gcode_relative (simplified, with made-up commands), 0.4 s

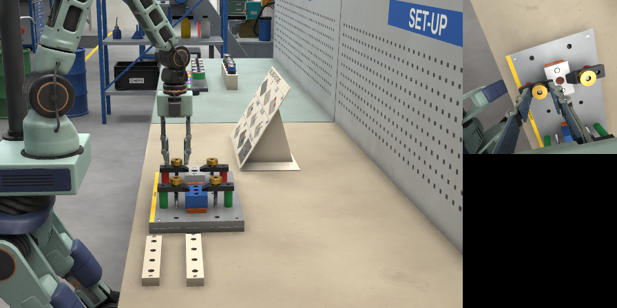R 333 169 107, 1 1 -100, 100 -3 1, 41. Base. Camera 347 -1526 630, 8 95 -29, 100 -8 1

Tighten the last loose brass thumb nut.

G91 G1 X0.2 Y-0.9 Z0.1 A0.0 B0.1 C2.5 S40.5
